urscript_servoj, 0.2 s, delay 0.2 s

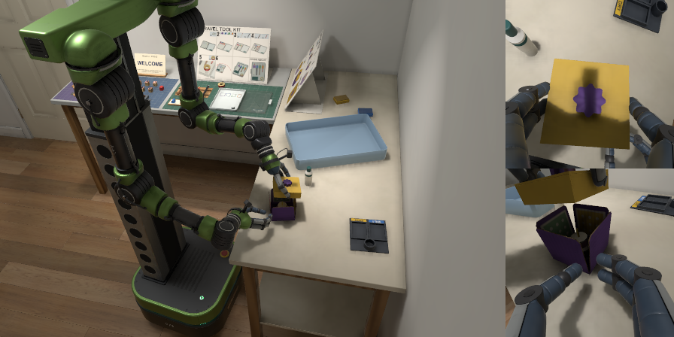R joints 4 -8 87 69 -94 4, 461 -39 853, 55 71 -44, 79 -61 0, 18, tips 0 -18 145, 12 17 147, -12 17 147. L joints -19 -9 116 22 -58 120, 509 66 928, 45 6 -89, 37 -92 12, 93, tips 0 54 145, 12 -56 147, -12 -56 147. Torso joints 690. Base. Camera 843 -976 1999, -30 68 -67, 93 36 -6
servoj([0.0642, -0.1417, 1.5139, 1.2061, -1.6446, 0.0614]) # right
rq_move(218) # right
set_thumb([0.000, -0.018, 0.145]) # right
set_index([0.012, 0.017, 0.147]) # right
set_middle([-0.012, 0.017, 0.147]) # right
servoj([-0.3346, -0.1548, 2.0197, 0.3863, -1.0194, 2.0878]) # left
rq_move(67) # left
set_thumb([0.000, 0.054, 0.145]) # left
set_index([0.012, -0.056, 0.147]) # left
set_middle([-0.012, -0.056, 0.147]) # left
set_torso([0.690])
set_base([0.000, 0.000, 0.0000])

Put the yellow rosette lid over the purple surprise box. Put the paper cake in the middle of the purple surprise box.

servoj([0.0386, -0.1356, 1.5111, 1.2103, -1.6225, 0.0743]) # right
set_thumb([0.000, -0.019, 0.145]) # right
servoj([-0.3290, -0.1540, 1.9919, 0.4060, -1.0001, 2.0752]) # left
rq_move(97) # left
set_thumb([0.000, 0.046, 0.146]) # left
set_index([0.012, -0.048, 0.148]) # left
set_middle([-0.012, -0.051, 0.148]) # left
set_base([0.000, 0.000, -0.0004])
